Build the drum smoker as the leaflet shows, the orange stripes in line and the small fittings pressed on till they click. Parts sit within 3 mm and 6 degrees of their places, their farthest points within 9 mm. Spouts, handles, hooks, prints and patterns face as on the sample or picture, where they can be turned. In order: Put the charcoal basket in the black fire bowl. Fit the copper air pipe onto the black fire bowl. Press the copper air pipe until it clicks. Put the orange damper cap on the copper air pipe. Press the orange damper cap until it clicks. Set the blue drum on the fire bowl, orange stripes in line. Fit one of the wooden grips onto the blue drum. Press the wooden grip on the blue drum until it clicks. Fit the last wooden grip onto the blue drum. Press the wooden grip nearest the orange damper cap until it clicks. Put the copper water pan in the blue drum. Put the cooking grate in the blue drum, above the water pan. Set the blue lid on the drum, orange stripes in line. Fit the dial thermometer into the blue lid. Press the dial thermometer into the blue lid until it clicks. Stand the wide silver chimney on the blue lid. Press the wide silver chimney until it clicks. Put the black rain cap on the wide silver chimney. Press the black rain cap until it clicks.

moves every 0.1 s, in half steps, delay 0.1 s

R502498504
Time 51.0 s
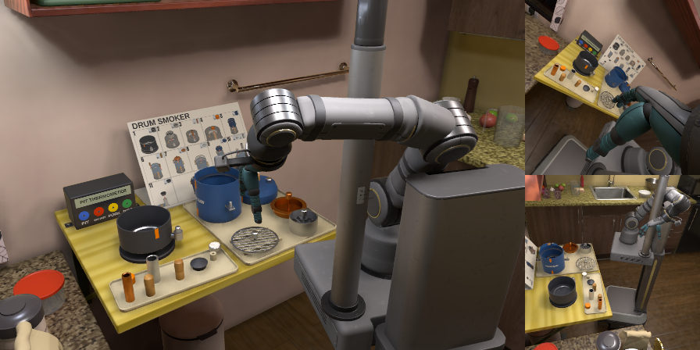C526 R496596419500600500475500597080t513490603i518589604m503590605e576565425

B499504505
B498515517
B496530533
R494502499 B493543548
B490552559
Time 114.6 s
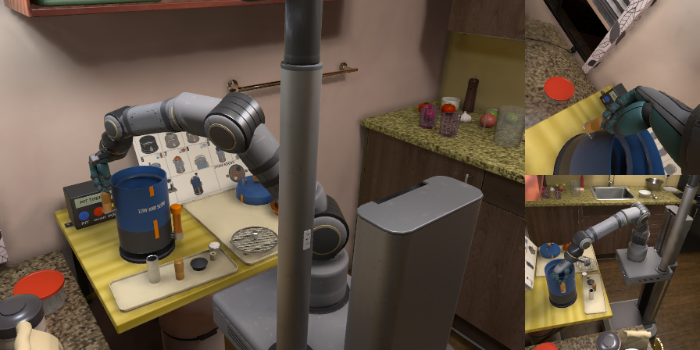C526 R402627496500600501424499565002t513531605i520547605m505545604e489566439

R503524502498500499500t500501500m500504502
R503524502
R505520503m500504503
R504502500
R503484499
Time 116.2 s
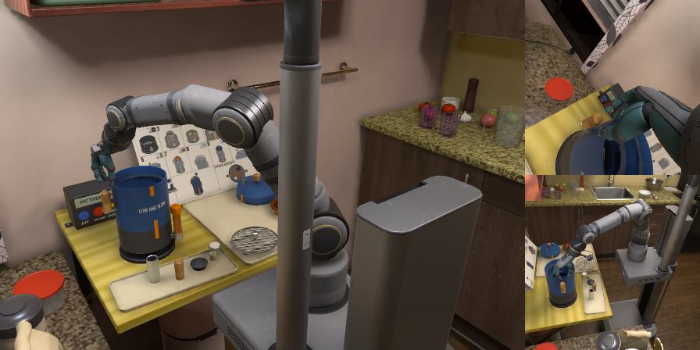C526 R407620494500600500425500566031t513518605i520562606m505562605e493563438

R602488460500518500500
R610496455498518499500t500498500
R613506455497518498500
R610516455497518498500e637488590
R602524460501520498500e624506588
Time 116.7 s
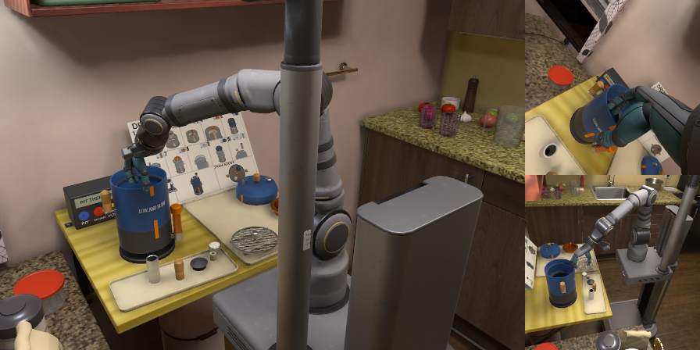C526 R433619482500600499436501577046t513510605i520569605m505569605e526553443

R589536466503518499500
R572552471503518499500
R548574480500518500500
R525594490498518499500
R511608497498516499500
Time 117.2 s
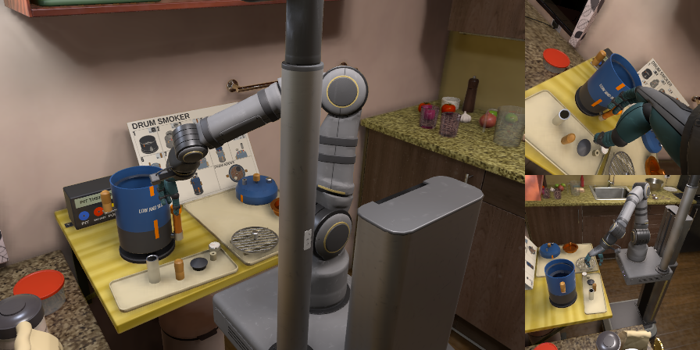C526 R448631476499600500446499584046t513510605i520569605m505569605e538554450

R504614500500516500500
R502608501500510500500
R501596503500506500500
R501578503
R503558502e435516457
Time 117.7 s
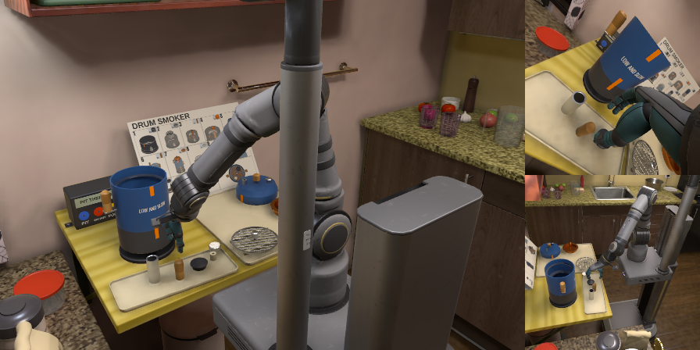C526 R449656476500600500454500589046t513510605i520569605m505569605e518553438

R502534501
hold
hold
hold
hold
hold
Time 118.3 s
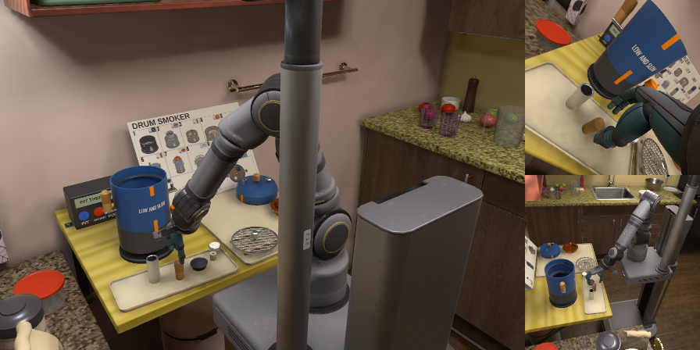C526 R449662476500600500454500589046t513510605i520569605m505569605e509555432

hold
R501500503
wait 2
R499516502t500505500i500495500m500495500
R499532502
R499542502t500505500i500495500m500495500
R499540502t500505500i500495500m500495500
R501526503t500505500i500495500m500495500
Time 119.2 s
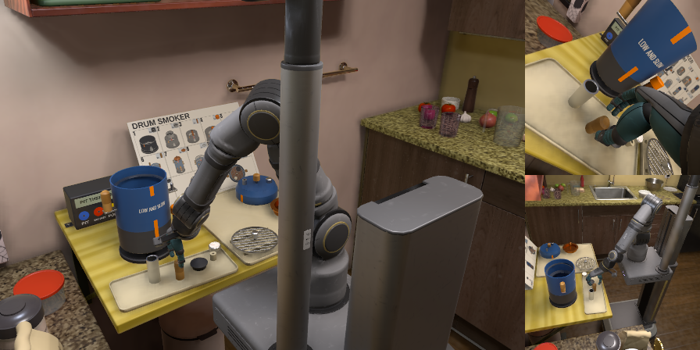C526 R449667476500600500454500589037t513514605i520564605m505564605e503558427

Rt500504500i500495500m500495500
Rt500505500i500495500m500494500
Rt500505500i500494500m500494500
Rt500506500i500494500m500494500
Rt500505500i500494500m500494500
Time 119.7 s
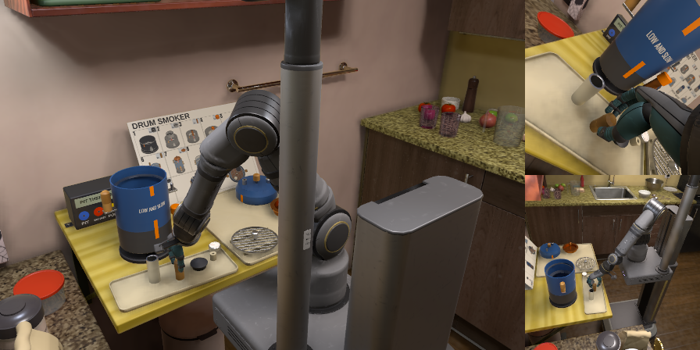C526 R449670476500600500454500589023t513521605i520556606m505556606e499561424

Rt500500499i500494500m500499500
Rt500505498i500498499m500497498
R500498500t500511497i499497498m500496497
R500492500t501513497m500495498
R501482503
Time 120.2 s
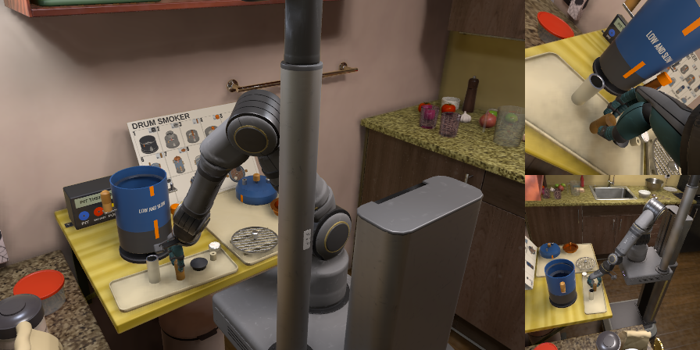C526 R448670476500600500454500589018t513522604i520552605m505553605e499561424

R501470503i499496499
R501448503i499495499
R501426503
R502404501
R502390501t501512497i499494498m500494497
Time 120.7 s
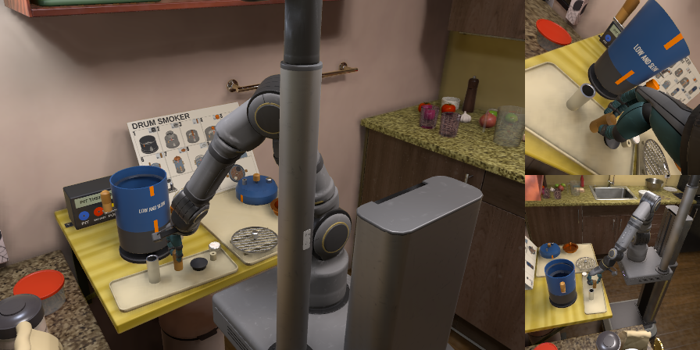C526 R448659476500600500454500589018t513523604i520553605m505554606e515554436

R502384501
R500382507
R497384520
R494390536e547508534
R488402561e520506522
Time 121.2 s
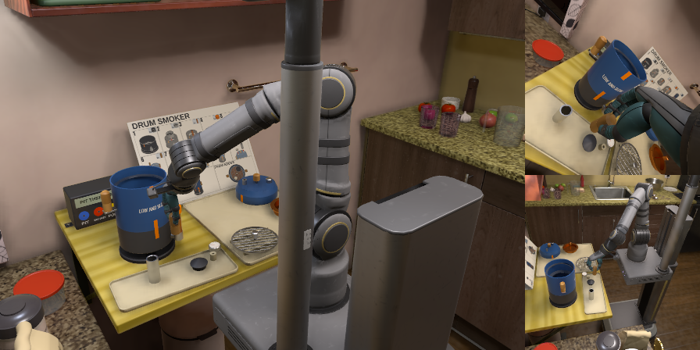C526 R448634477499600500454500589017t513523604i520553605m506553605e533553446

R484418579e495502509
R479434595e469496493
R476448603498500499500e447494479
R477456610
R478456611
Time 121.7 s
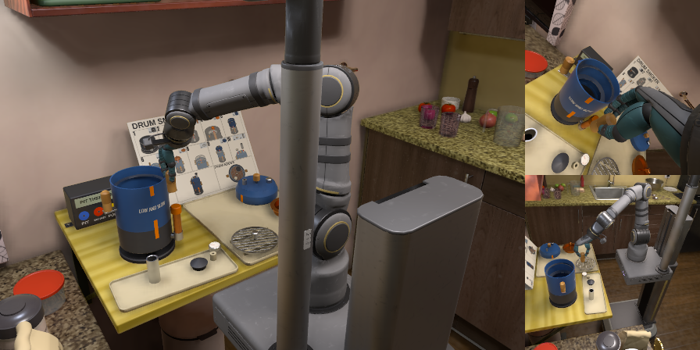C526 R444616495500600499455501589017t513523605i520553605m506553605e531553447

R477460610504500500500
R474474606
R478506592502498501500
R484532575
R490558546
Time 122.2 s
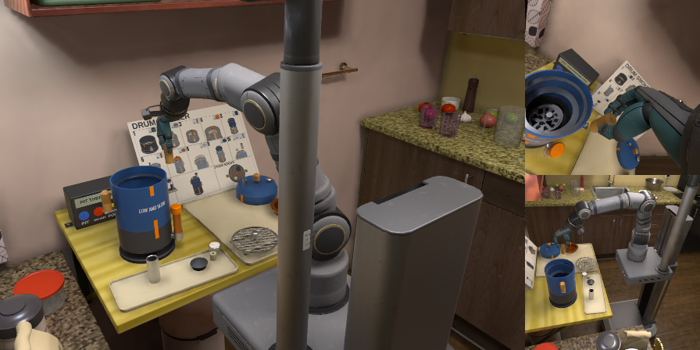C526 R439610521501600500454500589017t513523604i520553605m506553605e501558440

R495574523
R500572507
R501558503
R502534501
hold
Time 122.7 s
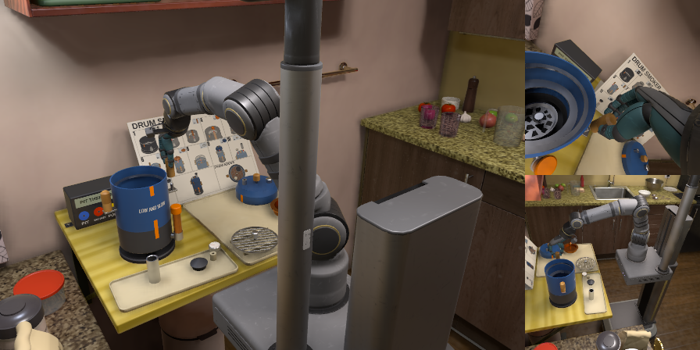C526 R437624526500600500454500589017t513523604i520553605m506553605e497561442

hold
hold
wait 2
R501502503496500502500
R501504503495500504500
R502512504
